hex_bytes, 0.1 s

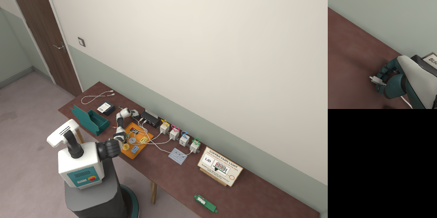R -234 1602 1257, -5 100 5, 65 -1 76, 13, tips 15 33 124, 24 59 126, 6 61 125, -10 40 66, -21 39 60. Base. Camera 1617, 3 76 65, 100 -4 0

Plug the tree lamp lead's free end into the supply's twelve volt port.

800800800800800800F4B8018268018017E58018007E67FD800800800800800800800800800
